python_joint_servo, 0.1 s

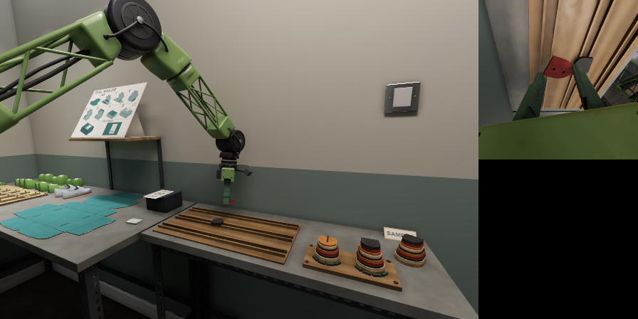R joints -1 47 89 0 52 48, 913 16 73, -14 -1 -99, -72 -69 11, 49. Torso joints 592. Base. Camera 362 -585 357, 72 68 -14, 69 -73 -2
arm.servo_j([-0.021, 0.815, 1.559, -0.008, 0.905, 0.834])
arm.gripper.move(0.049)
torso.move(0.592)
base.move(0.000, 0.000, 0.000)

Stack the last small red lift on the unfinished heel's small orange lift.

arm.servo_j([0.058, 0.843, 1.475, 0.016, 1.026, 0.581])
arm.gripper.move(0.041)
